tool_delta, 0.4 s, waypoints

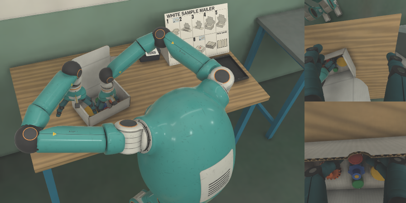R -102 1298 1080, 1 100 -1, -79 0 -61, 42, tips 0 -30 145, 12 29 147, -12 29 146. L -213 1101 893, 1 100 -1, -97 0 -25, 126, tips 0 76 146, 12 -74 147, -12 -74 147. Base. Camera 2123, 7 75 66, 100 -10 0

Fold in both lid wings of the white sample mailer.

R501500421i500500500m500500500 L500500500t500500500i500500500m500500500 B500500500
